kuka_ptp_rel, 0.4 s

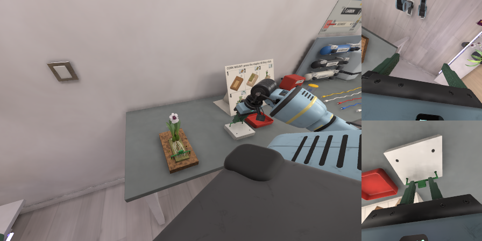R joints -17 67 53 110 -109 88 -157, 356 -610 60, 25 -10 -96, 38 92 0, 34. L joints 145 43 -81 127 -54 100 -92, 320 161 284, 0 0 -100, 0 100 0, 110. Torso joints 417. Base. Head -40 40. Camera 174 -55 474, 59 -49 -64, -64 -77 0

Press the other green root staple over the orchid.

R: PTP_REL {A1 -0.01, A2 0.00, A3 -0.04, A4 -0.01, A5 -0.02, A6 -0.05, A7 0.01}
R: GRIP(11.8)
